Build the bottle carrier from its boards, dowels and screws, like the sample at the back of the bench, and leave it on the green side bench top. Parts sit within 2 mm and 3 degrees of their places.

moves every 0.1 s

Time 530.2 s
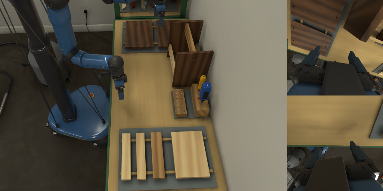C553 R469791471500600500524500403094e401753508 L526752579500600500524500403094e451718595

hold
B499498499
B495494496
B489489493
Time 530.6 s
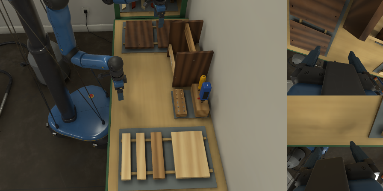C553 R468791470500600500523500403094e401753507 L526752578500600500524500403094e451718593

B483484490
B478479486
B474474483
B471471481
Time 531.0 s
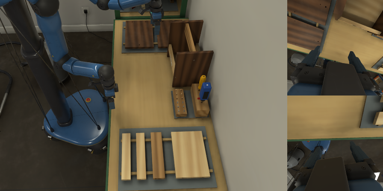C553 R456791452500600500519500402094e392753495 L518752557500600500519500402094e446718580

B469469480
R500500500 L500500500 B468468479
B467467478
B467467478
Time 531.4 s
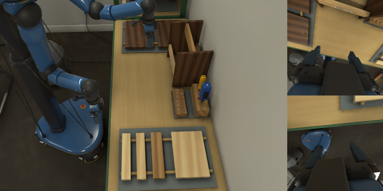C553 R438791430500600500512500401094e378753477 L508752530500600500512500401094e437718558

B468468479
B470470480
B473473482
B477477485
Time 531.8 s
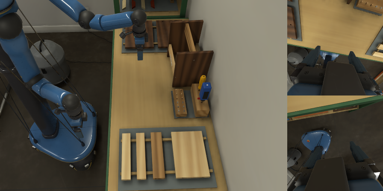C553 R421791410500600500506500400094e363753461 L496752507500600500507500400094e427718538

B481482488
B486486491
B492491494
hold
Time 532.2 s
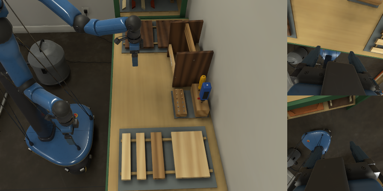C553 R413791403500600500504500400094e356753454 L491752497500600500504500400094e422718529

hold
hold
hold
hold
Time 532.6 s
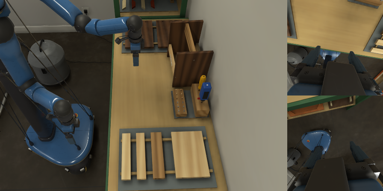C553 R415791404500600500504500400094e356753454 L492752499500600500504500400094e422718529

hold
hold
hold
hold
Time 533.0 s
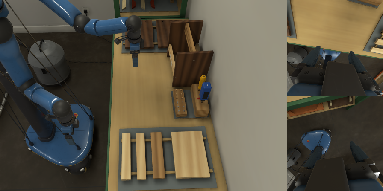C553 R414791403500600500504500400094e355753454 L491752498500600500504500400094e422718529

hold
R505503505503500499460 L501504505497499499481
R510507510506501497460 L501508511493497499500
R518512519511502496460 L500515521488494498500
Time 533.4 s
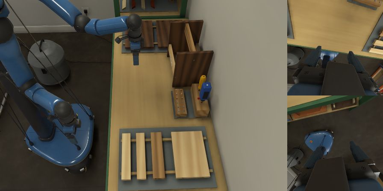C553 R417793406503600506503506400094e356753453 L492755501501600493507493401081e421721531

R526516529517503494500 L499520530483492497500
R533517539523503493500 L497522540478491496500
R537515547527503493472 L496520546475491495500
R537510550530503494500 L492516550473492495500
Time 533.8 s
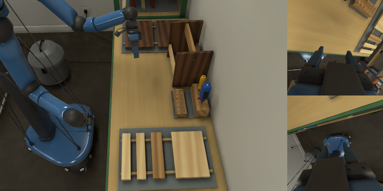C553 R430800421512593536501536407050e360753449 L491763516509593465518464408075e411735549

R535503551531502496500 L489511551473493493500
R533496550532500498500 L488507552475492491500
R531491549532498499500 L488505553476491489500
R528486548531496501500 L490503554477488487500
